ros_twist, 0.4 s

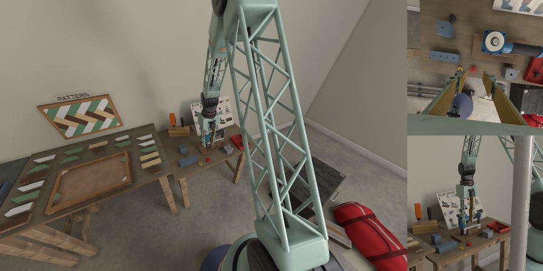R 726 -63 180, 1 0 -100, 15 -99 0, 51. Base. Head -18 41. Camera 60 184 867, 72 -23 -66, -30 -95 0

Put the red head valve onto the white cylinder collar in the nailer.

twist: {linear: {x: -0.040, y: 0.008, z: -0.215}, angular: {x: 0.00, y: 0.00, z: 0.00}}
gripper: {position: 0.051}
cmd_vel: {linear: {x: 0.000, y: 0.000}, angular: {z: 0.000}}
head: {pan: 0.00, tilt: 0.00}
